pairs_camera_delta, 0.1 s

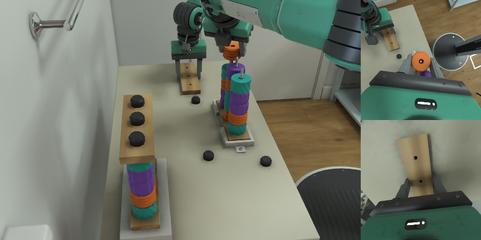R 28 -151 1214, 2 80 60, -100 6 -5, 58. L 137 -187 945, 24 40 88, 90 24 -35, 47. Base. Camera 616, -2 -80 -59

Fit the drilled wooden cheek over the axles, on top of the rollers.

R: position x=+0 y=+0 z=+0 grip=-10 | L: position x=+0 y=+0 z=+0 grip=-10 | base forward=+0 left=+0 turn_left=+0.0
